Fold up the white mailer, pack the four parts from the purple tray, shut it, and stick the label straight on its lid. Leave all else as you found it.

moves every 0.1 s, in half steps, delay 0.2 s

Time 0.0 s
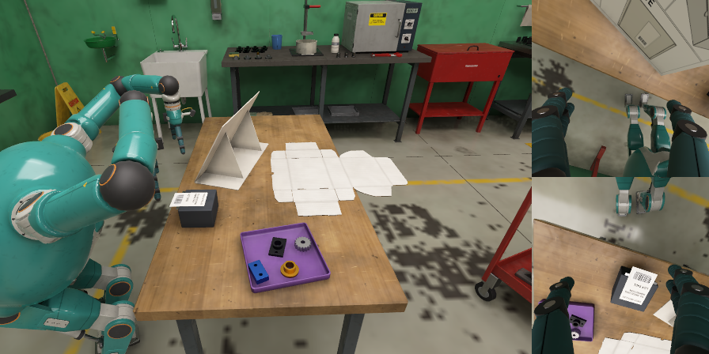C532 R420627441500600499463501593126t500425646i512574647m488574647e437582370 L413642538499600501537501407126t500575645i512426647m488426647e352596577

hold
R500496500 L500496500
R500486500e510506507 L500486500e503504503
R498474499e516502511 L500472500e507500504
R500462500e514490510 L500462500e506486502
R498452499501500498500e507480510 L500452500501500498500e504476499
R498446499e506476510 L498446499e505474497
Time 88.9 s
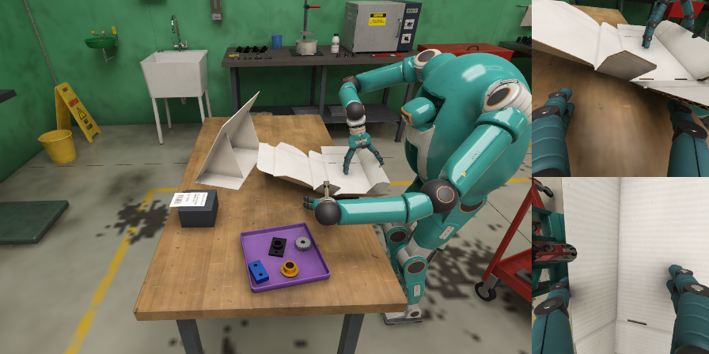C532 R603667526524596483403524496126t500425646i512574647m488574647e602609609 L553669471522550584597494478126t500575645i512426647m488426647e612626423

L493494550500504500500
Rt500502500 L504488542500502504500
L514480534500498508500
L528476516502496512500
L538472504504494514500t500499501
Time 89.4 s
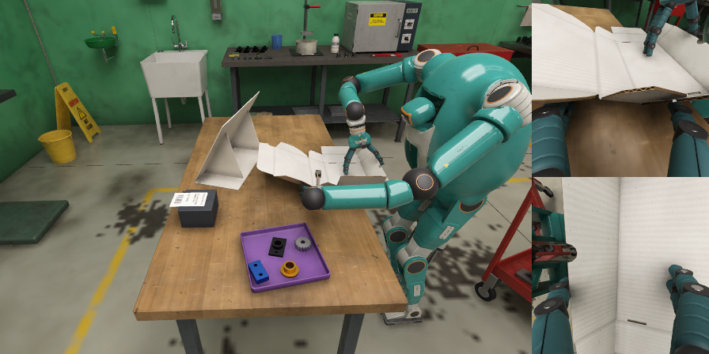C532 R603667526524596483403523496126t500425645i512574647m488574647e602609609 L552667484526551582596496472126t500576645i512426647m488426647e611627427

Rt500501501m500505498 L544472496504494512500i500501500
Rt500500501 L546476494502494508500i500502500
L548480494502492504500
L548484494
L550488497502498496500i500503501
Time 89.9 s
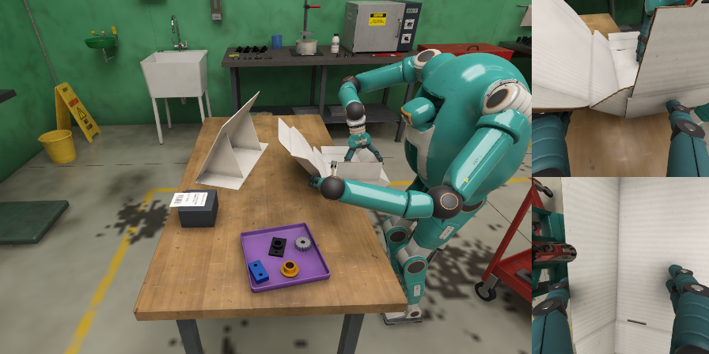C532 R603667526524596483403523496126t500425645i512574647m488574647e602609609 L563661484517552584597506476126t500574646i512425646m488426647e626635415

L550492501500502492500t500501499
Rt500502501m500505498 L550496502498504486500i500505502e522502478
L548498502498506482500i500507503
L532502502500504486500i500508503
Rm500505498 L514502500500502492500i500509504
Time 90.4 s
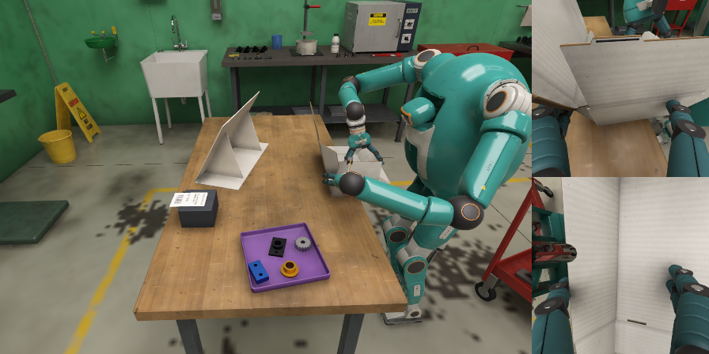C532 R603667526524596483403524496126t500424645i512574647m488574647e602609609 L576657484520551584597500476126t500575646i512422644m488426647e634637410

Li500510504m500502501
Rt500503501 Li500511505m500503501
Rt500501499 Lt500501500i500512505m500504501
Rt500495497m500504498 Li500513505
Rt500495497 Li500513505m500504502
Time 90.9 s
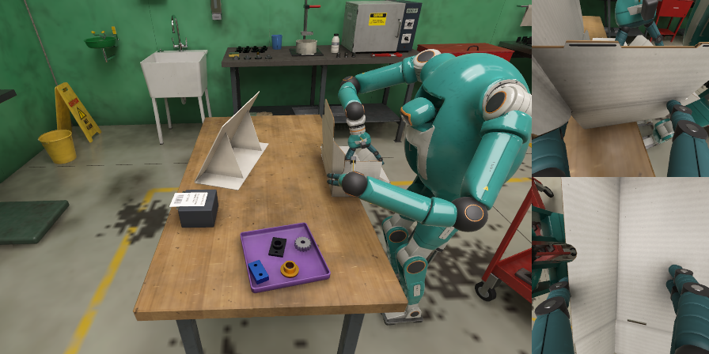C532 R603667526524596483403524496126t500425645i512574647m488574647e602609609 L578657484523550583597496476126t500575645i512422645m488424646e634637409

Li500514505m500504502
hold
Li500514505
Rm500503499 Lt500499500i500514505
Li500514505m500504501
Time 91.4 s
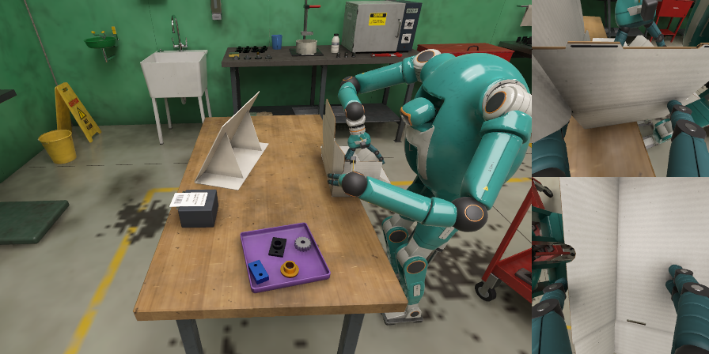C532 R602668526524596483403523496126t500420642i512574647m488573646e602609609 L578657484523550584597496476126t500576645i512424645m488425646e634637409

Li500514505
Li500514505m500503501
Li500514505
Rm500502500 Li500514505
Lt500498501
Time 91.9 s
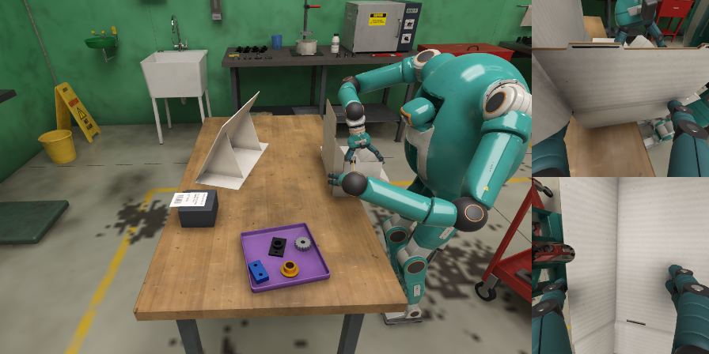C532 R602668526524596483403523496126t500420642i512574647m488572646e602609609 L578657484522550584597496476126t500576645i512425646m488427647e634637409

Li500515505
R502520502
R502518502 Lm500502501
Lt500498501
R502516502 Li500515505
Lt500497501m500501501
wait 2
Rt500505502
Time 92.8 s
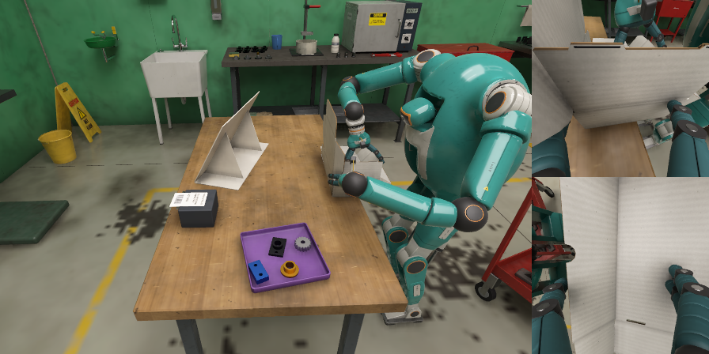C532 R602667526525595483403524496126t500420642i512574647m488572646e602609609 L578657484522550584597496476126t500575645i512426647m488427647e634637409

Rt500518507 Lt500498501m500501500
Rt500522508
Rt500523507
Rt500523506 Lm500500499
Rt500523505 Lm500499499
Rt500523504 Li500511503
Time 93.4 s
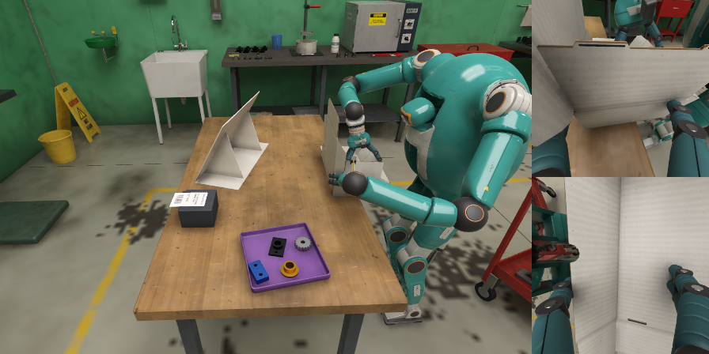C532 R603667526526595483403525495123t500435649i512574647m488575646e602609609 L579657484523550584597496476126t500575645i512428648m488428647e634637409

Rt500523503 Li500509503
Rt500524502 L500506500i500507502m500499500
Lt500498501i500506502
Li500505502
Rt500504500 Li500505501
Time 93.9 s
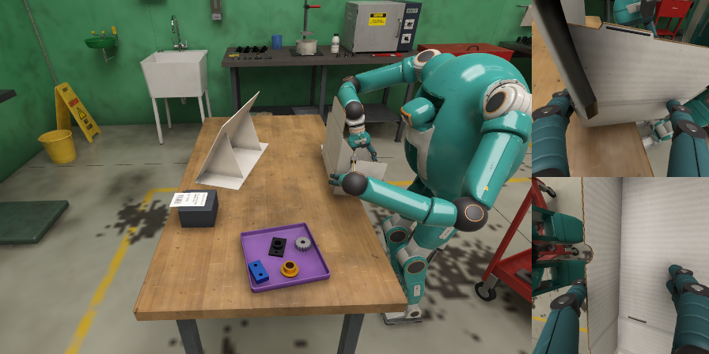C532 R602667526525595483403524495095t500462653i512574647m488573646e601609609 L579657484523550583597496475126t500574646i512430648m488426646e634637409

Li500505501
Rt500502499 Li500504501
Lt500501500
Li500504501
Rt500501499 Li500503501
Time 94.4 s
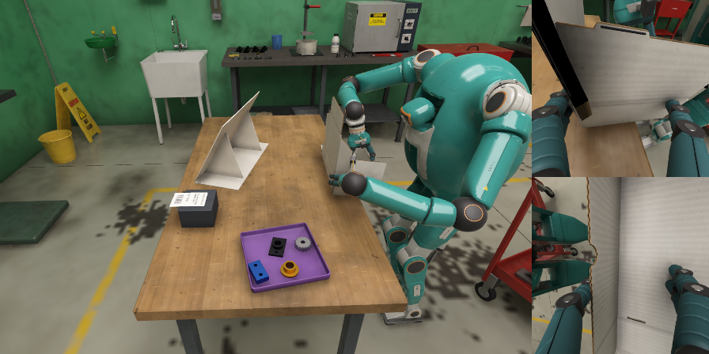C532 R602667526524596483403524496089t500467653i512574647m488572646e601609609 L579657484524550583597495475126t500574646i512428647m488426646e634637409

R502524500
R502526500 Lt500500499
hold
R504526500 Li500505502
R504528500
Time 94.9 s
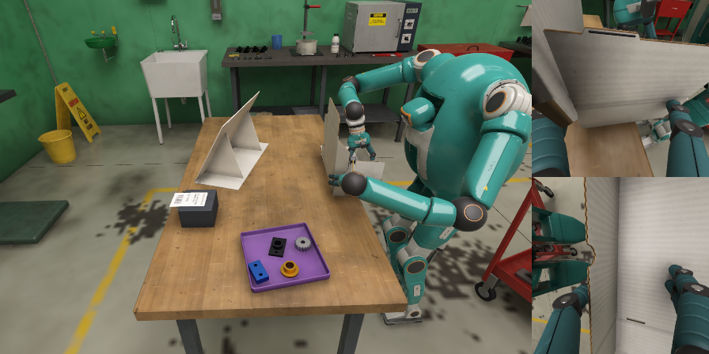C532 R602667526524596483403523496088t500468652i512574647m488572647e602609609 L579658484524550583597495475126t500574646i512426646m488426646e634637409

Lt500501500
hold
Li500507503
hold
hold
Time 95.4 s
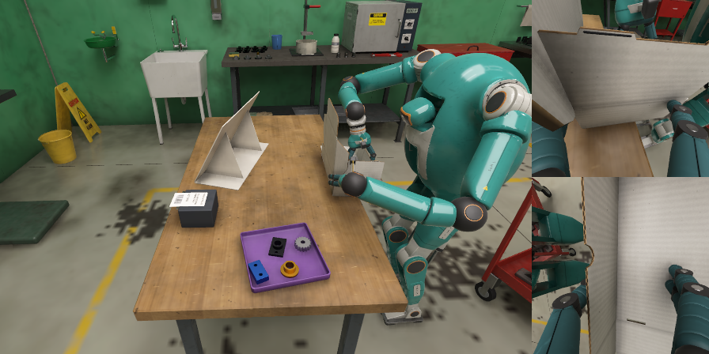C532 R602668526523596483403522496088t500468652i512574647m488572646e602609609 L579658484524550583597495476126t500575645i512424646m488426646e634637409

L496492500500500486500i500508503
L494484500500498472500
L492478500502498466500i500509503
R502526500 L492478498502498464500
R504526500t500501499 L492480498500498464500t500499500m500502501
L494482500500494466500m500503501
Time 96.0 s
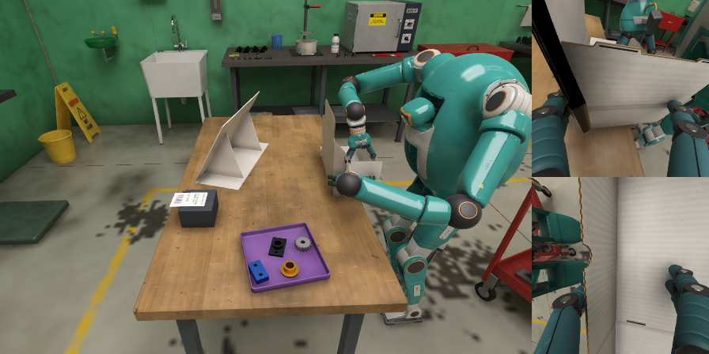C532 R602668526523596483403522496088t500468652i512574647m488572646e602609609 L578654484532544584594476477126t500576645i512426647m488424646e628635412

Rt500501499 L500488508496484478500m500504502
R504528500t500501499 L506496514492472492500t500499501i500506502m500506503
L508502518490468504500
L510506520490468510500i500504501m500508503
L510510520490472518500i500503501m500509503
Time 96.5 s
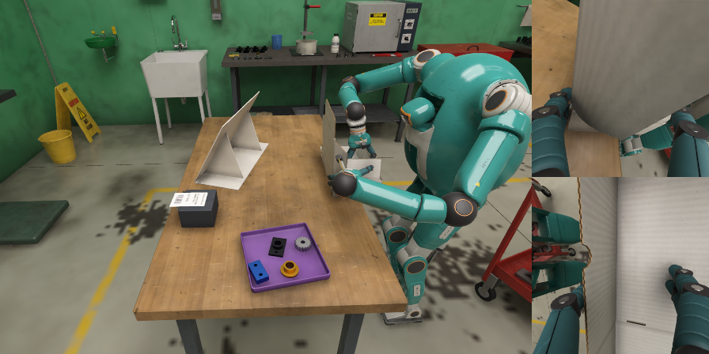C532 R602668526522596483402522496087t500469650i512574647m488572646e602609609 L577651486527541587590458492126t500575645i512429648m488422645e632636410

L512516518490476524500i500502500m500509503
Rt500501499 L512520516490480530500i500501500m500509503
L512522512492486532500i500499500m500509503
L510526508496494534500
Rt500501499 L508526502498498534500i500499500m500508503
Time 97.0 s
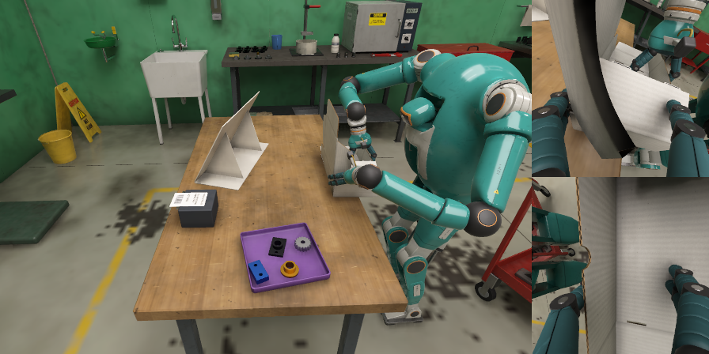C532 R603668526522596483402522496086t500470650i512574647m488572646e602609609 L578654490498551586596479515126t500575646i512430647m488424646e645639405

L500520496496490522500t500501499i500498499m500507503
L496514492494486508500t500502499
L496508494
Li500499500m500504502
L496502500500500500500
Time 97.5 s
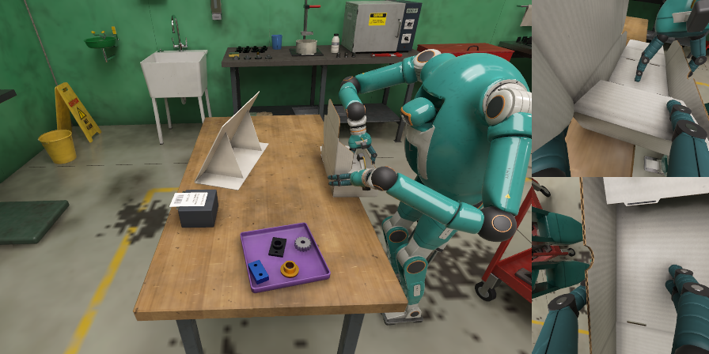C532 R603668526522596483402522496085t500471649i512574647m488572646e602609609 L579658490482552583597497523126t500576645i512427647m488428648e652642404

Lt500498500m500503501
Lt500498501
Lt500497501m500503501
Lm500503501
hold
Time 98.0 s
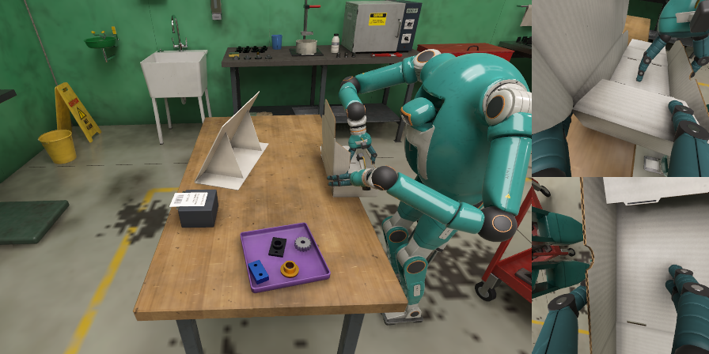C532 R603668526522596483402522496085t500471648i512574647m488572646e602609609 L578658490482552583597497523126t500577645i512426647m488427647e652642404

Lt500497502
Lt500496502m500503501
hold
R502528500 Lm500502500
Lt500496501
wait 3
L498506496498496502500
L498508492498492502500m500502501
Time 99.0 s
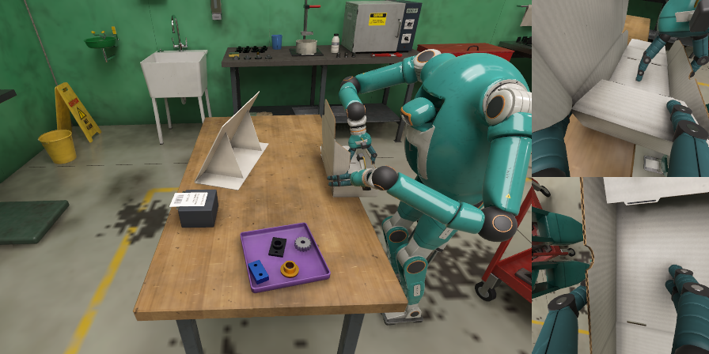C532 R603668526522596483402522496085t500471648i512574647m488572646e602609609 L578658490482552583597497523126t500575645i512426647m488427646e652642404

L492508488496486502500
L488506486494482500500m500501501
L488504490496486500500t500497502m500499500
hold
Lt500495502m500498499
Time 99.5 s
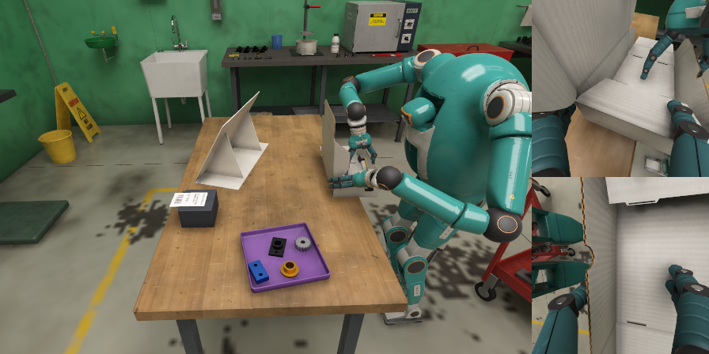C532 R603668526522596483402522496085t500471648i512574647m488572646e602609609 L578659488474555580595497533126t500576645i512426647m488428647e655642403

L494504498
Lt500493502i500504500m500503500
L498504494496490502500t500487501i500512500m500512500
L502504488494482502500m500512500
L504506486494478500500t500488500i500510499m500511499
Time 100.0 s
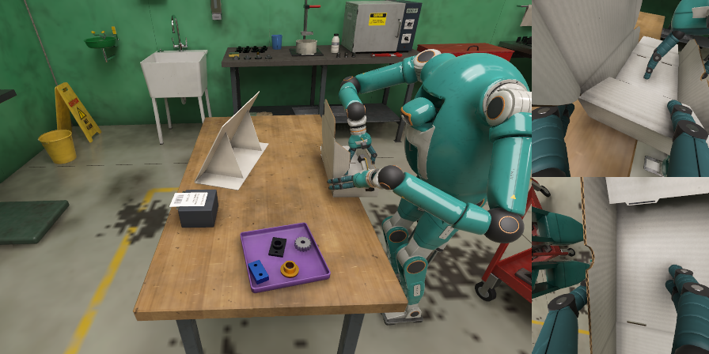C532 R603668526522596483402522496085t500471648i512574647m488572646e602609609 L578659488473555579594497534126t500575645i512429647m488428647e656642403

L506506486494476500500t500490500i500502500m500510500
L506506488492476500500t500490500i500497500m500511500
L506504490492476498500t500490501m500512500
L506506490490476496500t500489501m500511500
L506508490486476492500t500489501m500505500
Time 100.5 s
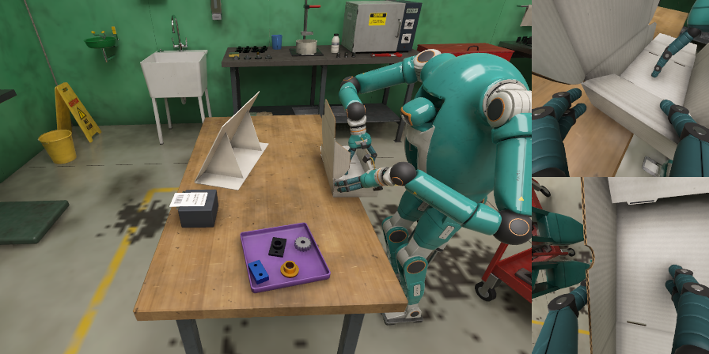C532 R603668526522596483402522496085t500471648i512574647m488572646e602609609 L580659485457559568585499553104t500564645i512436647m488447647e664644404

L506508492484476486500t500488501m500504500
L506508494482476484500t500489501
L504508496482474484500t500490500
L504508496482474484500t500490500
L504508498482474484500t500499501i500503501m500503500
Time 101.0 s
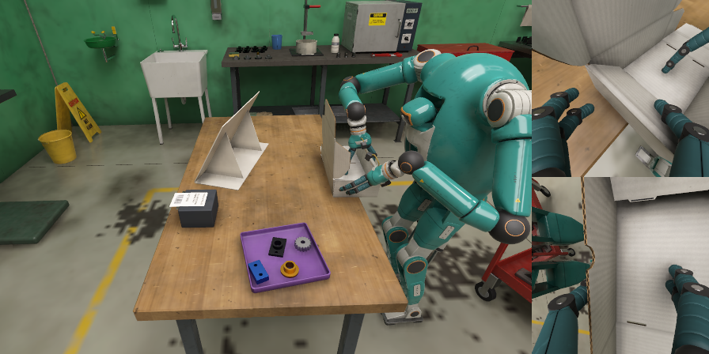C532 R603668526522596483402522496085t500471648i512574647m488572646e602609609 L583661483451571550571499570092t500555645i512435647m488456647e663648410

L504506498484476482500t500490501i500511502m500511499
L504506500486476482500t500480500i500519503m500518498
L504508502488478482500t500476498i500520502m500518497
L502506502490478484500t500477496i500518499m500516497
L500506502490478484500t500480496i500514498m500512498
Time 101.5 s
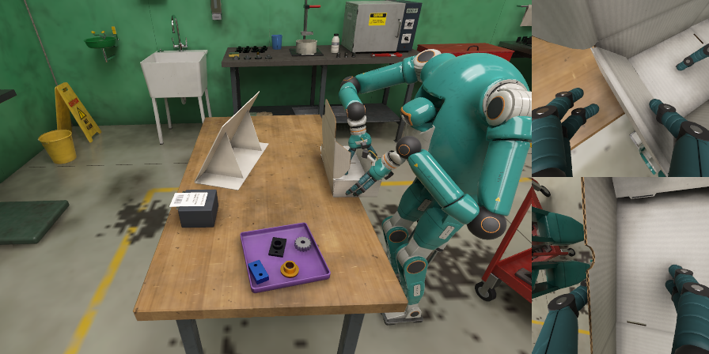C532 R603668526522596483402522496085t500471648i512574647m488572646e602609609 L586662483455584530554499584068t500544646i512448649m488469646e653652419

L500504504492478482500t500509500i500501497m500481502
L502504504492478482500t500515501m500478503
L502504504492478482500t500517501e460496526
L502506506492478482500t500511500i500497500e452484512
L500506506492480482500e440470491
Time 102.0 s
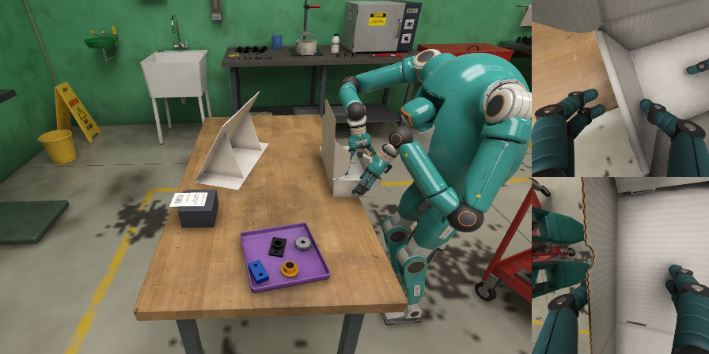C532 R603668526522596483402522496085t500471648i512574647m488572646e602609609 L587663484464592516536498593065t500543645i512459647m488462646e644653428

L498506502492482484500t500502500e434456473
L494514498494488490500t500499500m500499500e456462470
L490522496t500497500e484478476
L490528496t500496500e498490482
L492530498t500495501e502494484
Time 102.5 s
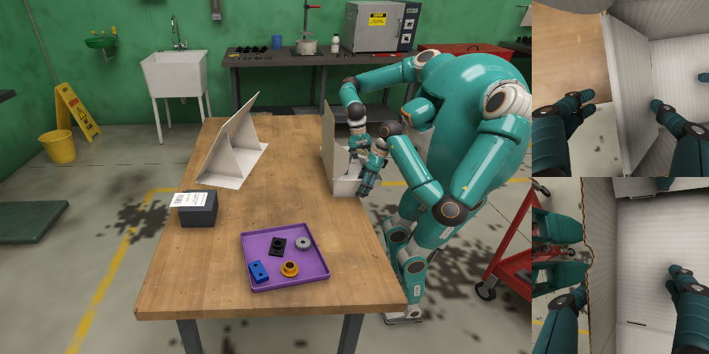C532 R602668526522596483402522496085t500471648i512574647m488572646e602609609 L588665485474596505521501598076t500551645i512457647m488458646e633644423

L492518498t500495501e500496490
Lt500495501
Lt500495500
Lt500495500
Lt500499500i500504500m500504500
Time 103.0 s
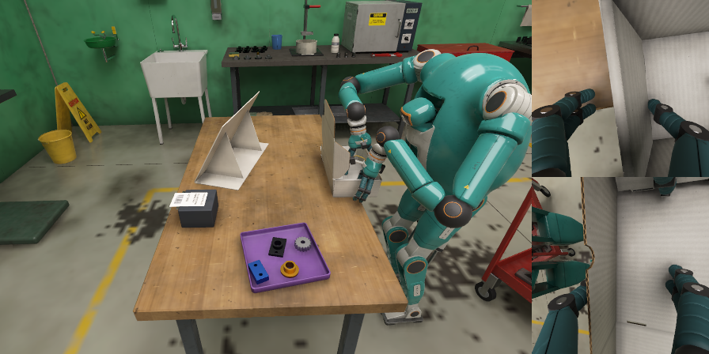C532 R603668526522596483402522496085t500471648i512574647m488573646e602610609 L587669484474596506521500598072t500546646i512457647m488457646e633644420

L498502494500498498500t500501500i500505500m500505500
L500502490i500505500m500505500
Li500505500m500505500
Lt500499500i500505500m500505500
Li500505500m500505500
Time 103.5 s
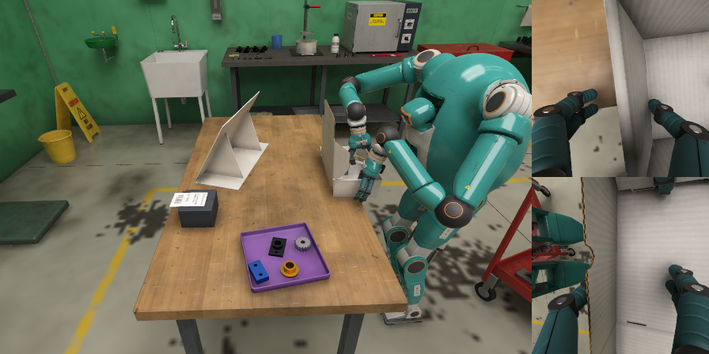C532 R603668526522596483402522496085t500471648i512574647m488572646e602609609 L587669483475597505520500598070t500549646i512461647m488462646e633644420

Li500505500m500505500
Li500505500m500505500
Li500505500m500505500
Li500505500m500505500
Li500505500m500505500
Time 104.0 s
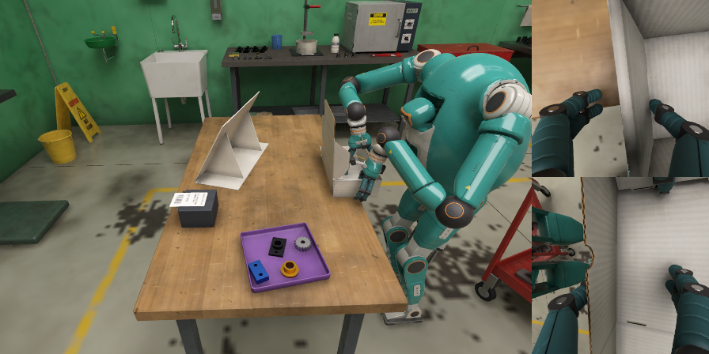C532 R603668526522596483402522496085t500471648i512574647m488572646e602609609 L587669483475597505520500598063t500549646i512468647m488469647e633644420

Li500505500m500505500
Li500505500m500505500
Li500505500m500505500
Li500505500m500505500
Li500505500m500505500
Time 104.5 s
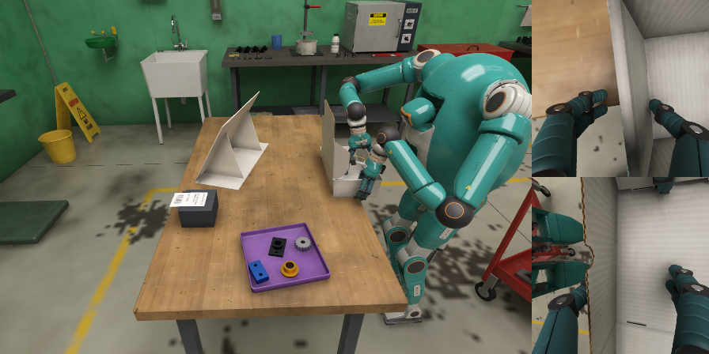C532 R603668526522596483402522496085t500471648i512574647m488572646e602610609 L587669483475597505520500598056t500549646i512475647m488476647e633644420

Li500505500m500505500
Li500505500m500505500
Li500505500m500505500
Li500505500m500505500
Li500505500m500505500
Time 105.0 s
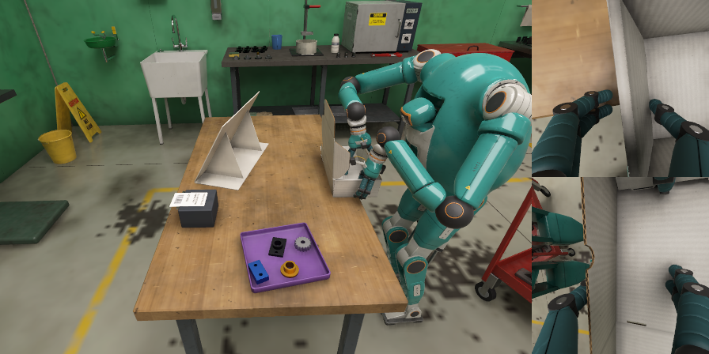C532 R603668526522596483402522496085t500471648i512574647m488572646e602610609 L587669483475597505520500598049t500549646i512483647m488483647e633644420

Li500506500m500505500
Li500506500m500505500
Li500506500m500505500
Li500506500m500505500
Lm500505500
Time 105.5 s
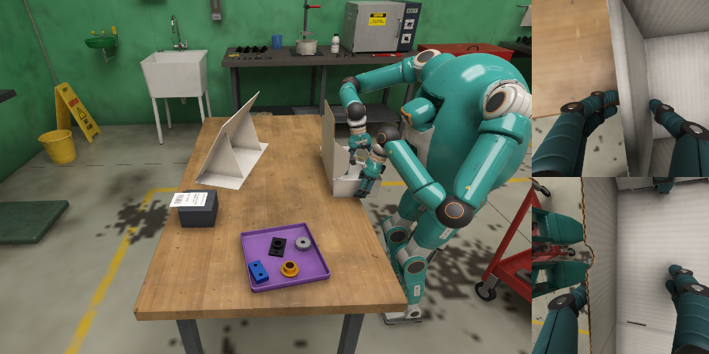C532 R603668526522596483402522496085t500471648i512574647m488572646e602610609 L587669483475597505520500598042t500549646i512490647m488490647e633644420

Lt500489500i500506497m500505498
Lt500479498i500512493m500511494
Lt500471495i500518490m500515491
Lt500481497i500516491m500511494
Lt500482496i500523490m500516493
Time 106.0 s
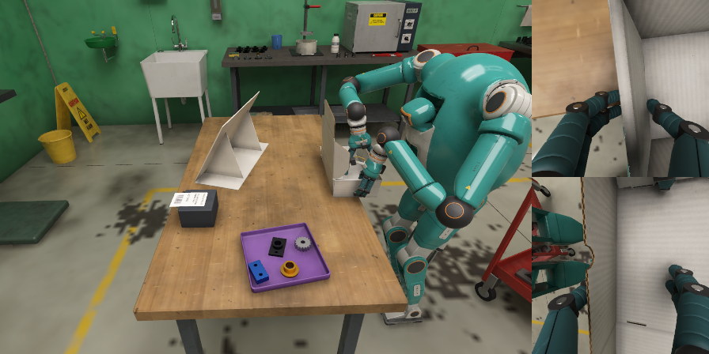C532 R603668526522596483402522496085t500471648i512574647m488572646e602610609 L587670483475597505520500598024t500538645i512495646m488498644e634644420

Lt500481496i500524489m500517493
Lt500480495i500524488m500517492
Li500523488m500516492
hold
Lt500486496
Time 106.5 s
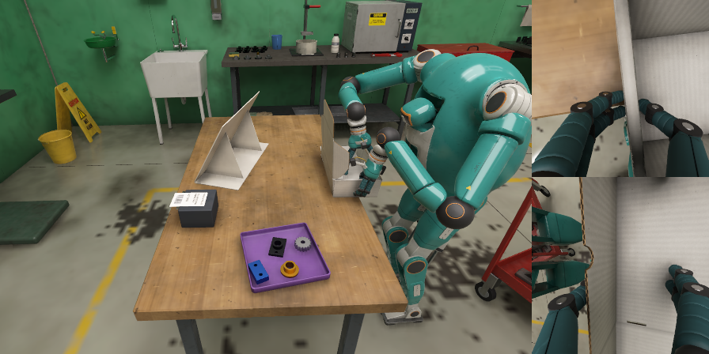C532 R602668526522596483402522497085t500471648i512574647m488572646e602609609 L587670482475597504520501598011t500530645i512500646m488503644e634643419

hold
hold
L500506512
L500514514
L500518514502504498500
L500522514t500486495i500517490m500512493
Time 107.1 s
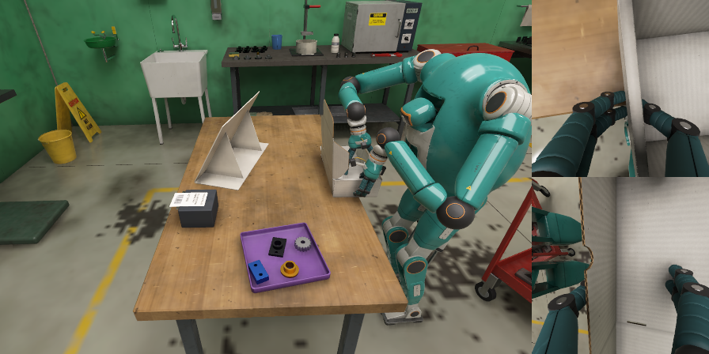C532 R602668526522596483402522497085t500471648i512574647m488572646e602609609 L587670482474597504519501598007t500528644i512501646m488505643e634644419

Li500517491
hold
R502528502 Lm500511494
hold
Lt500491498i500513494m500508496
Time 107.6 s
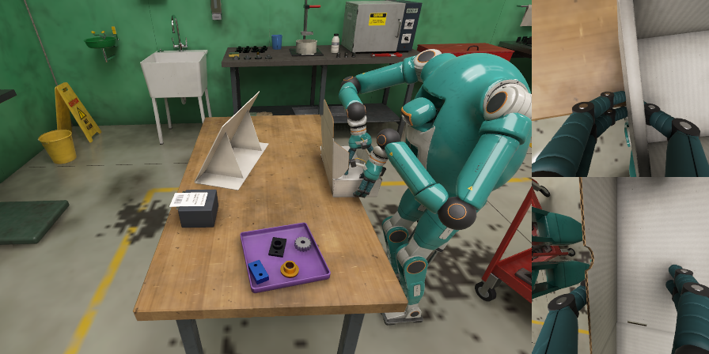C532 R603668526522596483402521497085t500471648i512574647m488573646e602609609 L587671482474596505520501598005t500526643i512502645m488505642e634644419

L502512520t500497499i500505498m500503499
L502506524t500501500i500499500m500499500
L502502526t500503500i500499499m500499499
L502496522t500505501i500500499m500500499
L498476518t500506501i500502498m500502498e478488508
L492450514t500505501i500493498m500491499e454464496
